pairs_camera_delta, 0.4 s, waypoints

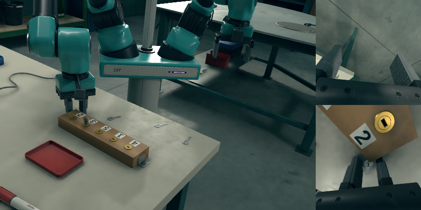R -231 13 851, -11 89 45, -86 14 -49, 27. L 242 -166 1005, -12 88 45, 99 14 -1, 94. Camera 1289, 12 -88 -45

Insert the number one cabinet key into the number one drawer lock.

R: position x=+0 y=+5 z=+3 grip=-14
